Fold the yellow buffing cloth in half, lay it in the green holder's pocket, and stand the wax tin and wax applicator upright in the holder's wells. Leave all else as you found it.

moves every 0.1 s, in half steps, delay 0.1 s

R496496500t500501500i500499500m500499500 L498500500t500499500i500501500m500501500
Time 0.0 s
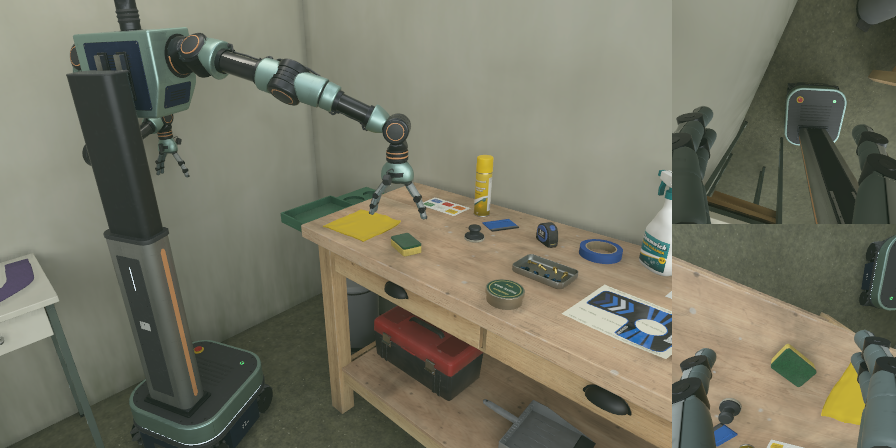C524 R536629564500600500410500543126t500425646i512574647m488574647e466539587 L319642735500600500590500457126t500575645i512426647m488426647e285601665

R496498504492500502500t500509500i500491500m500491500 L500500502500498498500t500491500i500509500m500509500
R494500510480500507500t500509502i500498501m500498501 L504500506500496498500t500488500i500512500m500512500
R494498514472500507500t500511503i500492502m500492502 L504500508498494498500t500489500i500511500m500511500
R496498516472500507500t500502499i500497499m500497499 L506500508498492498500t500492500i500511500m500511500
R494498514472500509500i500498499m500498499 L508500512498492498500t500493500i500511500m500511500
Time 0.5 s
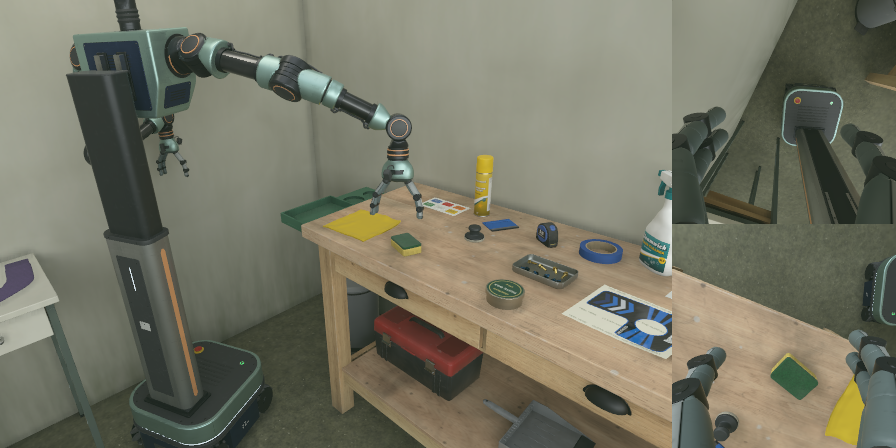C524 R536629566495598482409503542112t500436648i512565648m488565648e468538589 L320643737501600499592498461105t500562646i512440647m488440647e286601667

R494500514470500509500i500500498m500500498 L512500514498490496500t500494500i500511500m500511500
R493502532472498509500t500501499i500497499m500497499 L514500514500488496500t500494500i500511500m500511500
R488508562474498509500t500505501i500495501m500495501 L514500516500486498500t500494500i500511500m500511500
R484510584482496506500t500517502i500486502m500486502 L514500518498484498500t500493500i500511500m500511500
R483510597496496502500t500503501i500497501m500497501 L516502518498484498500t500492500i500511500m500511500
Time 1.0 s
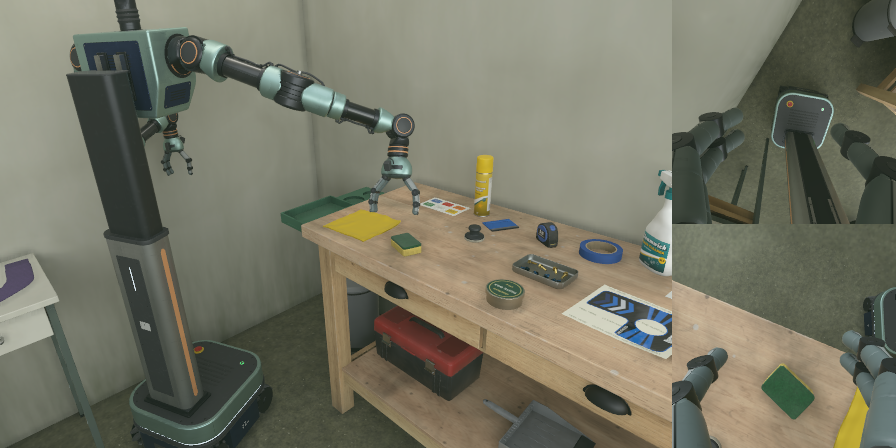C524 R534632580488591460409505540102t500441647i512560648m488560648e468548595 L325643741504600498596496473078t500552646i512457647m488457647e289602672

R481510597508498500500t500507501i500493501m500493501 L514500518498486498500t500491500i500512500m500512500
R479512599516498498500t500492498i500506498m500506498 L514500516500486498500t500491500i500512500m500512500
R479512597520496495500 L514500514500486498500t500491500i500512500m500512500
R479512597524496495500 L516500514500486500500t500490500i500506500m500506500
R481512597526498493500 L516500516500488500500t500489500i500506500m500506500
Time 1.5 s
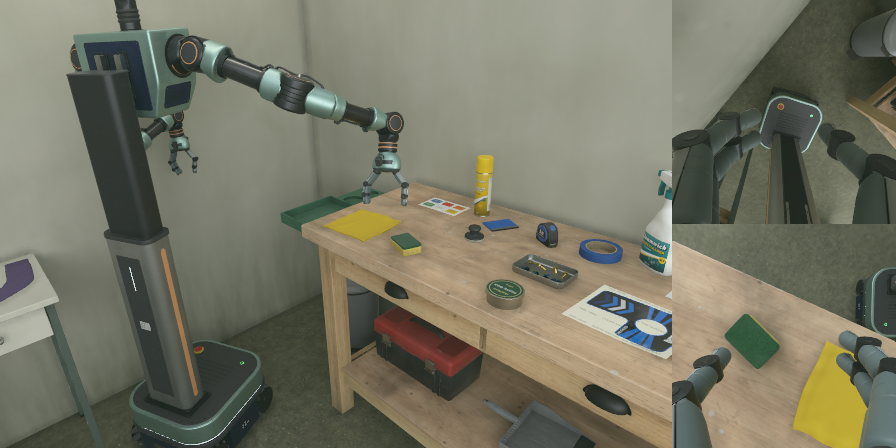C524 R530635605491595470407503538104t500439646i512560647m488560647e467548595 L330643745505600497599495485051t500540646i512472647m488472647e293602676

R481514599528498493500i500501500m500501500 L514500516500488500500t500488500
R481512597528498493500 L512500514500488500500t500498499
R481512597528496491500 L512500512500488502500t500492498i500508498m500508498
R482512589528496491500 L508500510502490502500t500494500i500501500m500501500
R484510574526498491500 L504498506502494504500t500492499i500504499m500504499
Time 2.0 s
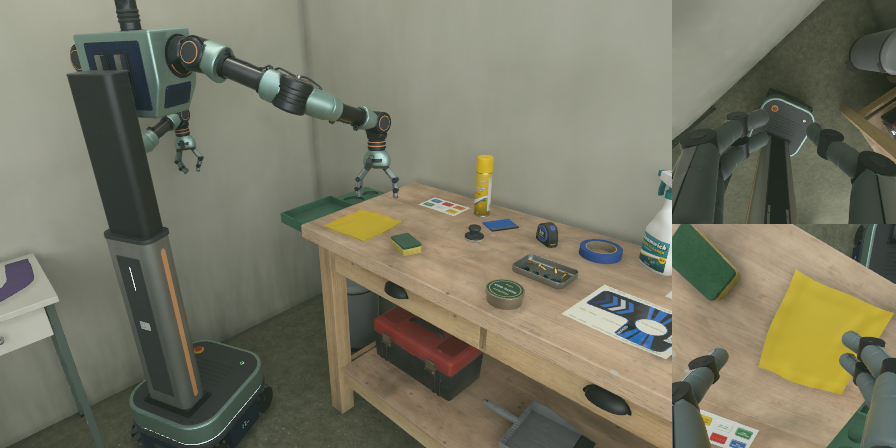C524 R526640635499600497406500535107t500437645i512562646m488562646e466550594 L334644749504600498600496497029t500526645i512480646m488480646e300601680

R485506554524498491500 L502498502502496506500t500488497i500507498m500507498
R491502530522498491500 L504500502504496506500t500500501i500498500m500498500
R494500512516500494500 Lt500503501
hold
hold
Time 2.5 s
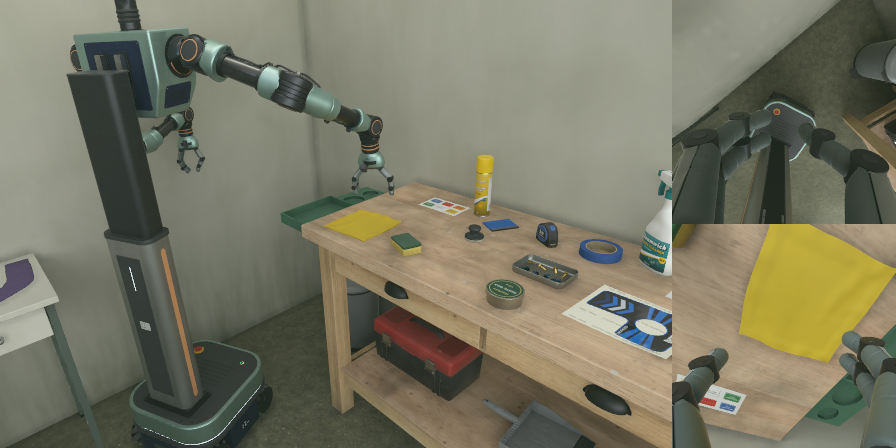C524 R524641643505599513406500535107t500437645i512562646m488562646e467546591 L335644750500600500600500500028t500523645i512478646m488478646e303601679

hold
L498498500
hold
hold
R496494496 L496496498
hold
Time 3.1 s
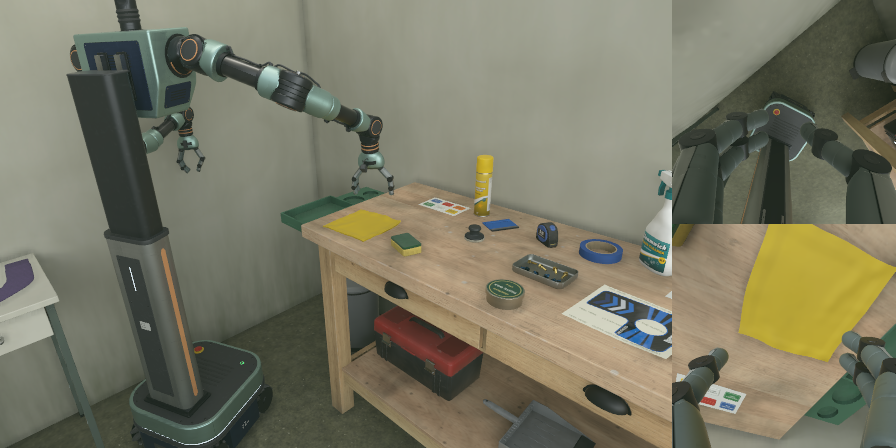C524 R524641643505599513406500535107t500437645i512562646m488562646e467545591 L335644750500600500600500500029t500524645i512478646m488478646e303601679

hold
hold
B500498499
B500493495
R498498498 B501487489
